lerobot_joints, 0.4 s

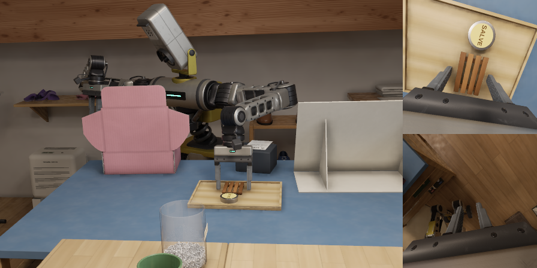R joints 93 83 -56 138 -69 109 -122, 275 -297 140, 16 -1 -99, -1 -100 1, 30. L joints 119 75 -123 85 -88 78 -145, 458 501 23, 16 8 -98, 44 -90 0, 80. Torso joints 275. Base. Camera 1634 1267 537, -78 -58 -24, -59 81 -4
{"right_j1.pos": 93.4, "right_j2.pos": 83.4, "right_j3.pos": -56.5, "right_j4.pos": 138.2, "right_j5.pos": -69.4, "right_j6.pos": 108.8, "right_j7.pos": -121.7, "right_grip.pos": 27, "left_j1.pos": 119.1, "left_j2.pos": 74.7, "left_j3.pos": -122.9, "left_j4.pos": 84.9, "left_j5.pos": -87.9, "left_j6.pos": 77.8, "left_j7.pos": -145.1, "left_grip.pos": 73, "t1.pos": 274.9, "forward.pos": 0.0, "left.pos": 0.0, "turn_left.pos": 0.0}

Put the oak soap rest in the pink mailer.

{"right_j1.pos": 93.4, "right_j2.pos": 83.4, "right_j3.pos": -56.5, "right_j4.pos": 138.2, "right_j5.pos": -69.4, "right_j6.pos": 108.8, "right_j7.pos": -121.7, "right_grip.pos": 27, "left_j1.pos": 119.1, "left_j2.pos": 74.7, "left_j3.pos": -122.9, "left_j4.pos": 84.9, "left_j5.pos": -88.0, "left_j6.pos": 77.8, "left_j7.pos": -145.0, "left_grip.pos": 40, "t1.pos": 274.9, "forward.pos": -0.2, "left.pos": 0.0, "turn_left.pos": 0.0}
